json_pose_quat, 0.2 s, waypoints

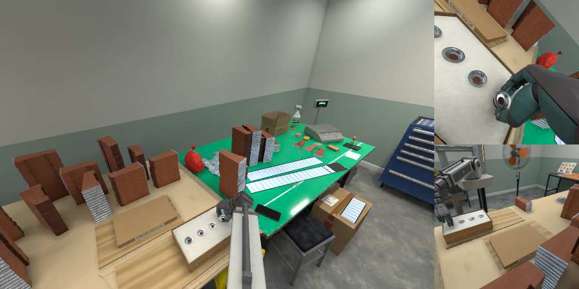R 457 -369 98, 2 1 -100, 100 2 2, 35, tips 15 20 122, 24 70 123, 6 69 123, -8 29 64, -17 31 57. Base. Camera 18 106 904, 63 -62 -48, -70 -71 0
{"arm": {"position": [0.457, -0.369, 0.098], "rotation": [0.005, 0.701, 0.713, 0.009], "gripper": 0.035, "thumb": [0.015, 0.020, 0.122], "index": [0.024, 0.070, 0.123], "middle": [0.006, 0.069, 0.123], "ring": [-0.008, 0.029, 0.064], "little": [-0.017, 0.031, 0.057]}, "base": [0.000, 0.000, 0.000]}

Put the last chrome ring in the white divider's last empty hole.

{"arm": {"position": [0.457, -0.369, 0.096], "gripper": 0.021, "thumb": [0.016, 0.030, 0.120], "index": [0.023, 0.064, 0.122], "middle": [0.006, 0.063, 0.121], "ring": [-0.008, 0.029, 0.063], "little": [-0.016, 0.031, 0.058]}, "base": [0.001, 0.000, 0.000]}
